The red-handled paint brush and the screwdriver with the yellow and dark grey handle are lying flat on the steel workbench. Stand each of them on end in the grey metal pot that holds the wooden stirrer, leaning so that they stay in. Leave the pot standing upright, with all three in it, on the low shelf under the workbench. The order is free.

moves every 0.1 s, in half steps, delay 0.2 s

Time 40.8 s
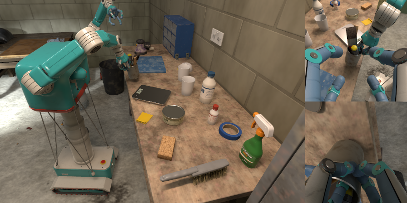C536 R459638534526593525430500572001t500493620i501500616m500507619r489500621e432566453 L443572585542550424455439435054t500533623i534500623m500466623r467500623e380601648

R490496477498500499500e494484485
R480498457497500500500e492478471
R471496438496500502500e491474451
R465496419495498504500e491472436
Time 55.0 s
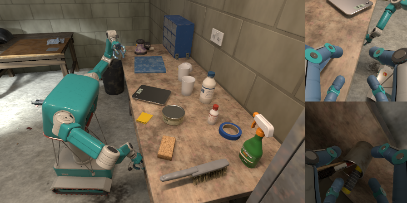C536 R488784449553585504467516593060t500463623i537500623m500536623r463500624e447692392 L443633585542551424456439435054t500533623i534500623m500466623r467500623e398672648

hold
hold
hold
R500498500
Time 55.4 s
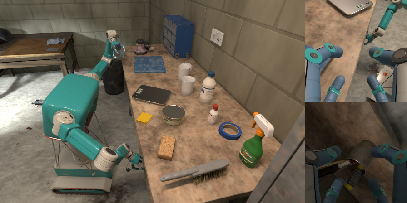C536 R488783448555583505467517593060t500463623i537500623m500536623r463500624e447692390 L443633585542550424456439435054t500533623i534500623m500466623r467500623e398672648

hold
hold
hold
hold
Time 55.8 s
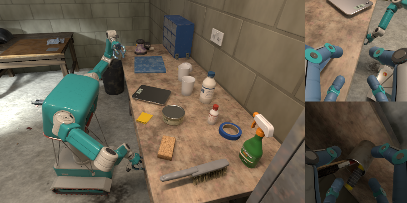C536 R488783448555583505466517593060t500463623i537500623m500536623r463500624e447692390 L443633585542551424456439435054t500533623i534500623m500466623r467500623e398672648

hold
hold
hold
hold
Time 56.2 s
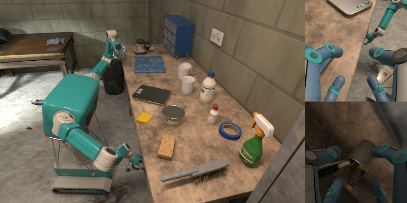C536 R488783448555583505466517593060t500463623i537500623m500536623r463500624e447692390 L443633585542551424456439435054t500533623i534500623m500466623r467500623e398672648

done
